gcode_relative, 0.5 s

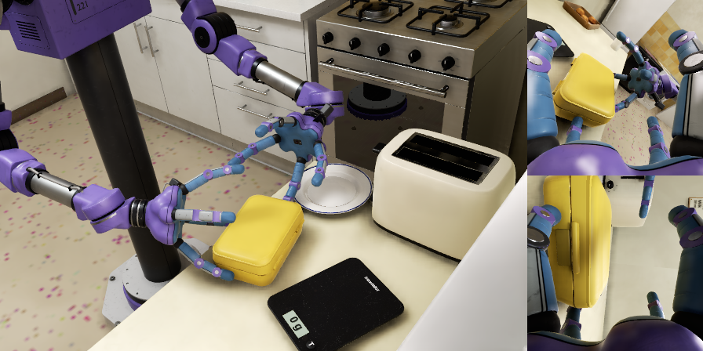R 670 -279 102, 87 47 -15, 42 -57 71, 195, tips 0 -110 178, 109 0 179, 0 110 179, -114 2 177. L 690 -137 142, 2 -100 -10, -9 -10 99, 195, tips 0 110 179, 110 0 179, 0 -110 178, -110 0 179. Camera 1239 -896 832, -49 64 -60, 84 54 -11

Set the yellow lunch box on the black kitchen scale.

T1 G91 G1 X2.3 Y5.9 Z-0.4
T1 M100 (thumb) 0.0 -0.9 0.1
T1 M100 (ring) 6.2 -3.5 1.5
T2 G91 G1 X0.0 Y0.2 Z0.0
